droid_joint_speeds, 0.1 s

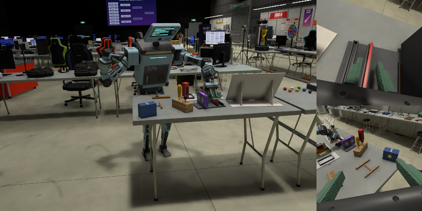R joints 16 46 70 141 -74 88 -15, 319 -388 356, 78 50 -36, 59 -79 18, 110. L joints 99 40 -86 72 -125 43 38, 734 282 76, 68 -10 -73, -13 -99 1, 29. Torso joints 425. Base. Camera 2365 -804 611, -90 32 -30, 35 94 -2

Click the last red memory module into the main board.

[0.00, 0.00, 0.01, 0.00, 0.00, 0.00, 0.00, 0.00, -0.12, -0.12, 0.00, -0.23, -0.03, -0.15, -0.05, 0.74, 0.000, 0.000, 0.000, 0.00]
